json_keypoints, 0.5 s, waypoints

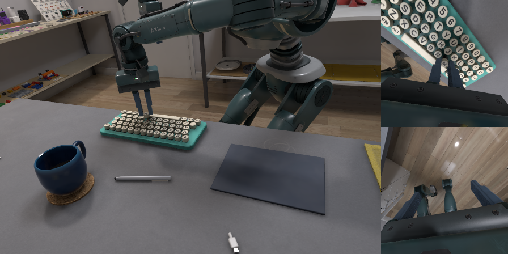R 382 -166 186, 0 0 -100, 0 -100 0, 110. L 526 130 53, 0 0 -100, 96 -27 0, 15. Base. Camera 648 794 385, -30 -80 -52, -91 41 -10
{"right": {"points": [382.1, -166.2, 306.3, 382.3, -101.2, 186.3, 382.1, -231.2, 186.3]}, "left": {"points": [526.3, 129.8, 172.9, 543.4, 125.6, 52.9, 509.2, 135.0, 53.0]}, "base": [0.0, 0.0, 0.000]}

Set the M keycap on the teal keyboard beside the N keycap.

{"right": {"points": [382.1, -166.3, 306.2, 382.2, -101.3, 186.2, 382.1, -231.3, 186.2]}, "left": {"points": [526.8, 131.0, 165.7, 536.4, 128.8, 45.7, 517.1, 134.1, 45.7]}, "base": [-0.1, 0.0, 0.000]}
